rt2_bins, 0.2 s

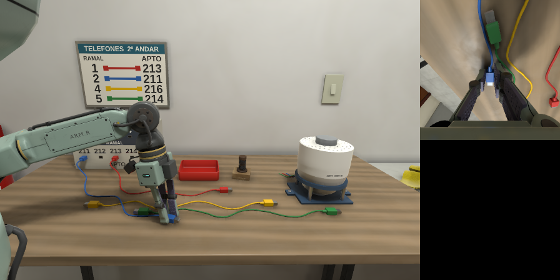R 600 -75 21, -3 -17 -99, 98 -18 0, 16. Base. Camera 134 -243 362, 95 12 -29, 13 -99 1

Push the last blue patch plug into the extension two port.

0 123 129 128 128 128 127 255 128 128 128
